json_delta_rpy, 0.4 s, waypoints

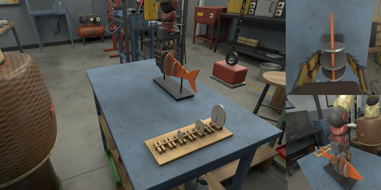R 751 237 132, -1 -1 -100, 99 12 -1, 80. Base. Camera 375 -613 459, 23 84 -50, 96 -29 -3

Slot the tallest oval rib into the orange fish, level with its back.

{"arm": {"position": {"x": 0.4, "y": 1.5, "z": -0.1}, "grip": 0.68}, "base": {"forward": 0.0, "left": 0.1, "turn_left": 0.0}}
